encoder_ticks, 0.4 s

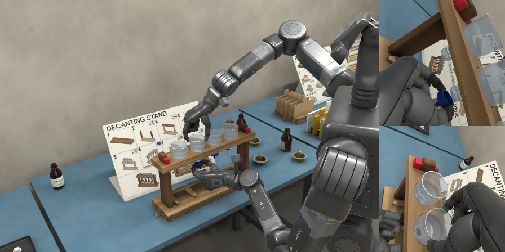R joints 122 31 -126 103 -95 38 -134, 511 -76 256, 0 0 -100, 86 52 0, 30, tips 15 15 124, 14 77 125, 6 44 68, -10 40 61, -21 40 55. L joints 12 -2 -47 97 -56 -49 163, 503 -74 148, 75 -66 0, -64 -72 27, 14, tips 15 -26 124, 15 -66 125, 7 -45 63, -10 -43 56, -22 -42 51. Torso joints 339. Base. Camera -20 986 910, 41 -79 -45, -89 -45 -4
3433,2396,619,3222,968,2477,529,30,15,15,124,14,77,125,6,44,68,-10,40,61,-21,40,55,2184,2031,1510,3149,1416,1486,3903,14,15,-26,124,15,-66,125,7,-45,63,-10,-43,56,-22,-42,51,339,0,0,2048

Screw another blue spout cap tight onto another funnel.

3433,2396,620,3222,968,2477,529,19,15,20,124,16,71,124,6,45,64,-10,41,57,-21,41,52,2185,2030,1510,3156,1416,1484,3898,0,15,-45,118,18,-46,118,7,-45,63,-10,-44,56,-22,-42,51,339,0,0,2048
